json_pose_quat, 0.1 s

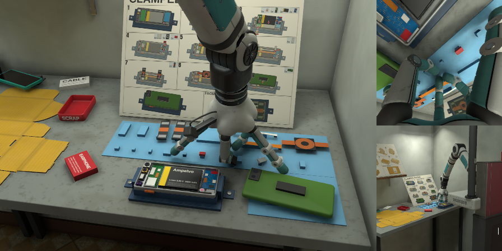R 638 -103 11, 12 2 -99, 98 13 12, 13, tips 0 -14 132, 113 -37 129, 9 12 132, -9 12 132, -113 -37 129. Base. Camera 81 -281 485, 74 37 -57, 42 -91 -4
{"arm": {"position": [0.638, -0.103, 0.011], "rotation": [0.040, 0.658, 0.750, 0.048], "gripper": 0.013, "thumb": [0.000, -0.014, 0.132], "index": [0.113, -0.037, 0.129], "middle": [0.009, 0.012, 0.132], "ring": [-0.009, 0.012, 0.132], "little": [-0.113, -0.037, 0.129]}, "base": [0.000, 0.000, 0.000]}

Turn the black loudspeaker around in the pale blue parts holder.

{"arm": {"position": [0.640, -0.108, 0.012], "rotation": [0.040, 0.658, 0.751, 0.049], "gripper": 0.014, "thumb": [0.000, -0.015, 0.133], "index": [0.113, -0.036, 0.129], "ring": [-0.009, 0.011, 0.132], "little": [-0.114, -0.037, 0.129]}}
